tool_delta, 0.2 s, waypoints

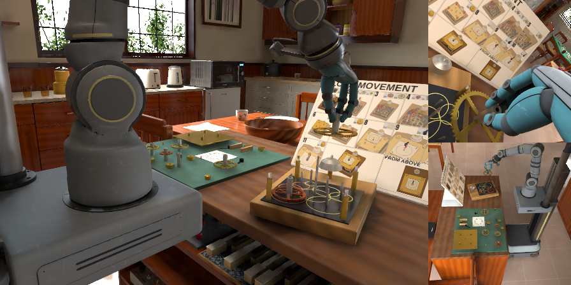R 235 104 593, 3 100 3, 91 -4 41, 4, tips 12 31 105, 21 47 106, 5 48 105. Base. Camera 323, 0 26 97, 100 -1 0

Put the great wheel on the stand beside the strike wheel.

R496498545500499500496t502509497i499494498m500496498 B500500500
